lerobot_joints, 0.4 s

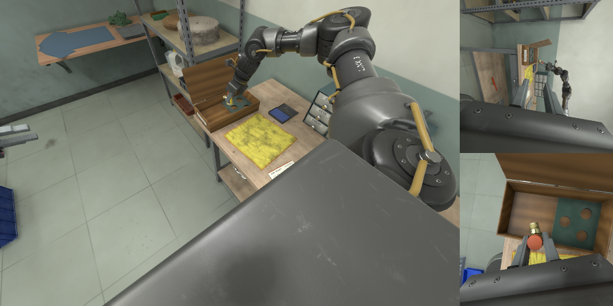R joints 99 52 -116 81 -48 5 -79, 648 -433 1060, 38 15 -91, 36 -93 -1, 25. L joints 87 32 -104 35 -19 81 -40, 715 258 1198, 6 -96 -27, -19 -28 94, 30. Torso joints 874. Base. Camera 107 -42 1558, 46 -33 -83, -59 -81 0
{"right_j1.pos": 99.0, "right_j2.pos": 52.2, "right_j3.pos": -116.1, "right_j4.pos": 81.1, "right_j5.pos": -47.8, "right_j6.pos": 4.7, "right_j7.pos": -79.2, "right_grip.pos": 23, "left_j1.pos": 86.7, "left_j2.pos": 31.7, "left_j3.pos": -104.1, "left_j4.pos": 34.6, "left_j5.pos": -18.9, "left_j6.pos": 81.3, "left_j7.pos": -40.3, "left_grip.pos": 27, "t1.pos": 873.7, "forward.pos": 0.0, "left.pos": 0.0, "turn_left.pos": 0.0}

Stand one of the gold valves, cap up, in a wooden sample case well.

{"right_j1.pos": 93.4, "right_j2.pos": 44.8, "right_j3.pos": -115.8, "right_j4.pos": 56.8, "right_j5.pos": -46.6, "right_j6.pos": 10.0, "right_j7.pos": -76.5, "right_grip.pos": 0, "left_j1.pos": 86.7, "left_j2.pos": 31.8, "left_j3.pos": -104.1, "left_j4.pos": 34.7, "left_j5.pos": -19.0, "left_j6.pos": 81.3, "left_j7.pos": -40.3, "left_grip.pos": 27, "t1.pos": 873.6, "forward.pos": -0.2, "left.pos": 0.0, "turn_left.pos": 0.0}
